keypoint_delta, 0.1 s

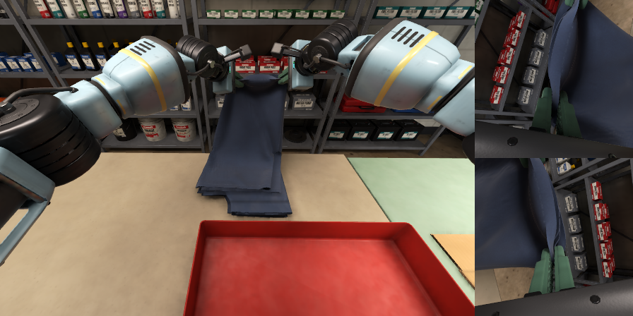R 141 181 599, -24 55 80, -3 -83 56, 5. L 6 193 610, 45 49 74, 4 82 -56, 8. Base. Head 0 40. Camera 1350, 0 64 77, 100 0 0

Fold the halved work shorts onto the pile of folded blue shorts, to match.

R509522505493496501494504496 L507516499493499504494506499 B500500500
